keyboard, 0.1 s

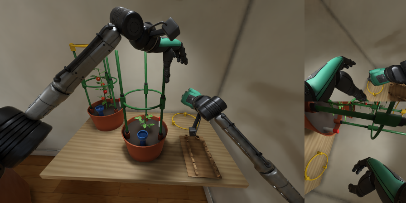R 211 272 477, 57 47 67, -72 -11 68, 38, tips 15 20 124, 24 73 125, 6 73 125, -10 40 66, -21 39 59. L 88 91 401, 34 88 32, -64 47 -61, 95, tips 15 9 124, 21 -101 126, 4 -102 125, -13 -103 122, -28 -101 104. Base. Head -4 19. Camera 574, 1 49 87, 100 -1 0

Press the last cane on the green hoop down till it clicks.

R> d8 f20 w10 k1 j1 L> d1 f8 w1 x1
